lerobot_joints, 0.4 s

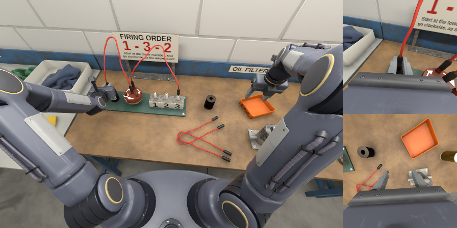R joints -32 24 -62 95 7 56 -20, 458 -378 209, 15 -2 -99, -17 -99 0, 66. L joints 25 36 6 112 -6 -38 -22, 606 347 133, 92 12 -38, 12 -99 -1, 14. Torso joints 559. Base. Head 0 56. Camera 39 -2 700, 55 0 -83, 0 -100 0
{"right_j1.pos": -31.6, "right_j2.pos": 23.7, "right_j3.pos": -62.0, "right_j4.pos": 94.8, "right_j5.pos": 6.6, "right_j6.pos": 55.9, "right_j7.pos": -19.7, "right_grip.pos": 60, "left_j1.pos": 24.7, "left_j2.pos": 35.8, "left_j3.pos": 6.0, "left_j4.pos": 111.7, "left_j5.pos": -6.1, "left_j6.pos": -38.4, "left_j7.pos": -22.1, "left_grip.pos": 13, "t1.pos": 558.8, "forward.pos": 0.0, "left.pos": 0.0, "turn_left.pos": 0.0, "pan.pos": 0.0, "tilt.pos": 56.4}

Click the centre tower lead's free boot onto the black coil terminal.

{"right_j1.pos": -31.7, "right_j2.pos": 23.8, "right_j3.pos": -62.0, "right_j4.pos": 94.4, "right_j5.pos": 6.6, "right_j6.pos": 56.3, "right_j7.pos": -19.6, "right_grip.pos": 60, "left_j1.pos": 24.9, "left_j2.pos": 38.3, "left_j3.pos": 5.5, "left_j4.pos": 110.6, "left_j5.pos": -6.0, "left_j6.pos": -37.5, "left_j7.pos": -22.1, "left_grip.pos": 0, "t1.pos": 557.0, "forward.pos": 0.1, "left.pos": 0.1, "turn_left.pos": 0.0, "pan.pos": 0.1, "tilt.pos": 56.3}
